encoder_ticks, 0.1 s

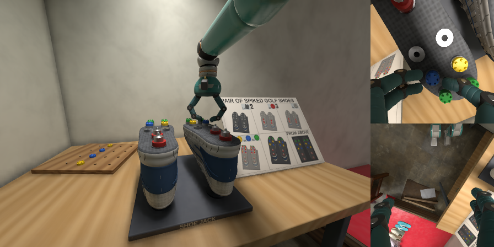R joints 106 60 -48 105 110 -114 -14, 412 -151 347, 0 0 -100, 1 100 0, 126, tips 0 -75 146, 12 74 147, -12 74 147. L joints 120 -7 111 89 83 90 60, 524 324 181, -1 0 -100, -45 89 1, 28, tips 0 23 130, 12 -22 131, -12 -22 131. Torso joints 457. Base. Head 46 11. Camera 171 67 257, 68 70 -19, 72 -70 0
3249,2729,1497,3240,3301,747,1884,126,0,-75,146,12,74,147,-12,74,147,3416,1972,3314,3056,2995,3077,2728,28,0,23,130,12,-22,131,-12,-22,131,457,0,0,2048,2568,2174

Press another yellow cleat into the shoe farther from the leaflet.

3249,2729,1497,3241,3301,747,1884,126,0,-75,146,12,74,147,-12,74,147,3427,1976,3305,3052,2985,3091,2730,28,0,24,130,12,-22,131,-12,-22,131,457,0,0,2048,2568,2174
